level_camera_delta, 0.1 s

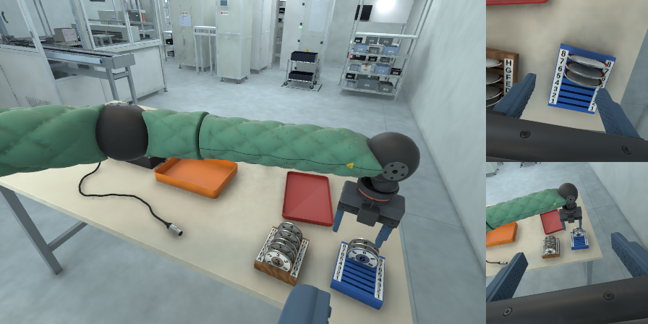R 71 67 1, 40 42 81, 91 -7 -41, 110. L 267 423 371, 3 100 6, 88 0 -47, 79. Camera 1333, 1 54 84, 100 -2 0

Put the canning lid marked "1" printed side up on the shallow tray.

R499500501500500500500 L446498499503499499500
